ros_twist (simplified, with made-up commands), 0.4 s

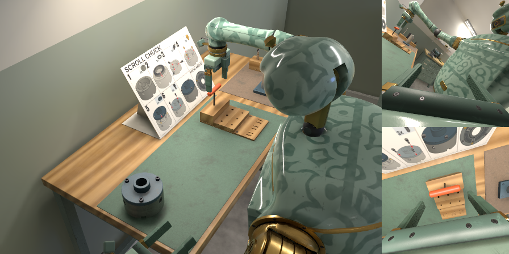R 452 -578 161, -1 0 -100, -19 -98 0, 104. L 300 109 175, -41 -89 21, -75 46 47, 110. Base. Camera 51 568 897, 32 -72 -62, -92 -39 -2

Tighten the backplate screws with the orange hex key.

right_twist: {linear: {x: 0.000, y: -0.004, z: -0.016}, angular: {x: 0.00, y: 0.00, z: 0.02}}
right_gripper: {position: 0.104}
left_twist: {linear: {x: 0.000, y: 0.000, z: 0.000}, angular: {x: 0.00, y: 0.00, z: 0.00}}
left_gripper: {position: 0.110}
cmd_vel: {linear: {x: 0.000, y: 0.000}, angular: {z: 0.000}}
